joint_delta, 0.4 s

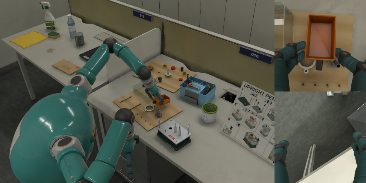R joints 134 100 -65 132 125 -102 -23, 343 -265 225, 0 0 -100, 0 100 0, 126, tips 0 -75 146, 12 74 147, -12 74 147. L joints 134 88 -101 123 -99 77 8, 517 301 84, 30 19 -94, 56 -83 1, 54, tips 0 36 145, 12 -35 147, -12 -35 147. Torso joints 319. Base. Camera 389 -1113 1196, 1 81 -59, 100 -6 -7

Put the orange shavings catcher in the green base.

R499501500500499500499500 L566478538651541589663485t500488498i500510499m500509499 B500500500
